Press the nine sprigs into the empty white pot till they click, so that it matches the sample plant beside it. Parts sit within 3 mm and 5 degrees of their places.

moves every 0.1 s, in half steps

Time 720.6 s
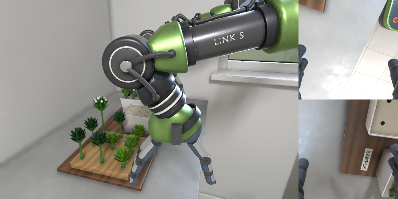C522 R516574432500600500400500507126t500425646i512574647m488574647e580488427 L508574321500600500600500493126t500575645i512426647m488426647e572488317

R504498499 L504498499t500499500i500501500m500501500
R504500501499500502500 L500494508503506503500t500491500i500509500m500509500
R508506502500500506500 L491490522506518508500t500488500i500512500m500512500
R509510505501502511500 L482484538510528514500t500489500i500511500m500511500
R512514508502502515500 L476482549514538517500t500489500i500511500m500511500
R516514509501502517500 L475480555516542517500t500489500i500511500m500511500
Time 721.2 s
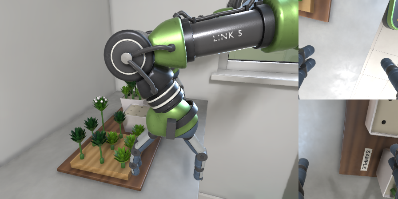C522 R516575432496600500400496508126t500425646i512574647m488574647e583491427 L505572326495600505598506481104t500561646i512440647m488440647e574489318

R520514510502502520500 L474478557517544520500t500489500i500511500m500511500
R524512511502502521500 L474476557517544520500t500489500i500511500m500511500
R526510510501504523500 L476474557515546519500t500489500i500511500m500511500
R532504510501504523500 L480474557514546517500t500489500i500511500m500511500
R537498509502504526500 L483474555512546516500t500489500i500511500m500511500
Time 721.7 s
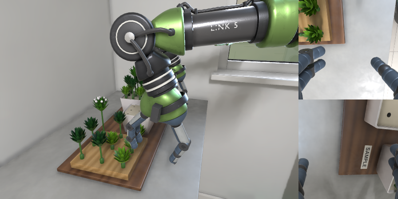C522 R520578434482598501402482509126t500425646i512574647m488574647e597501427 L500568337486597518587521455070t500544646i512457647m488457647e576491322

R541492510502504526500 L485472556512546516500t500494499i500504499m500504499
R545486510504504526500 L487470557512546516500t500480496i500516498m500516498
R550478509504502526500 L491470556510548516500t500495499i500504499m500504499
R554472508504502528500 L494470555510548516500t500482496i500515498m500515498
R558464508502502528500 L496470553508548515500t500507502i500496501m500496501
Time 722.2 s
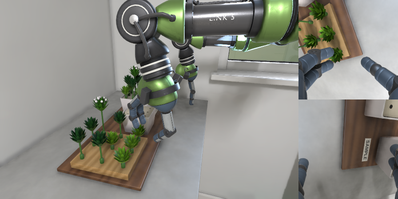C522 R528575436465594504407465511126t500425646i512574647m488574647e617510426 L497563349484594530566533432041t500528644i512470646m488470646e578492325

R561458506502504528500 L499470552508548515500
R563450505502504526500 L501468551505548516500
R563444505504504526500 L504468549505548516500
R564438503504504526500 L504466547504548516500t500502500
R566436502505504525500 L507466546502548513500
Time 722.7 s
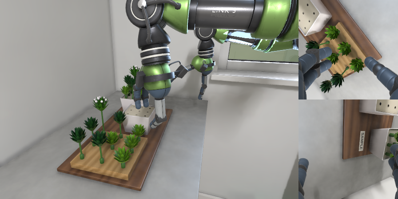C522 R539566437449586507415448512126t500425646i512574647m488574647e638514423 L497557359486591539537541417053t500535646i512466647m488466647e581494328

R565432501503504524500 L507468544502550513500
R563432500504502522500 L510468543500550513500
R561430500504502522500 L513468540500550515500
R557432499502502520500 L513466540498548514500
R552436499503502518500 L515466538498548514500
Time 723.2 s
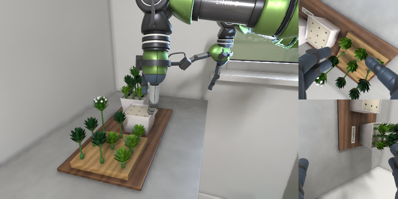C522 R551552438437577510424436512126t500425646i512574647m488574647e657514421 L498551368492590543504543410053t500536646i512466647m488466647e584496331

R547440498504502516500 L516466536496548513500
R536454499503502511500 L517468533496548513500
R523470499 L518468531493548515500
L516468528491548514500
R504494499499500502500 L518466529491548514500
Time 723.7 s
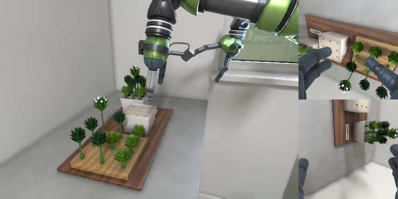C522 R557544438432572512429430512126t500425646i512574647m488574647e665512419 L502545374497591541471539413053t500536646i512466647m488466647e587497333

L517466526490548514500
L520466525489548515500
L518466522487548515500
L519466520487548515500
L519464519485546514500
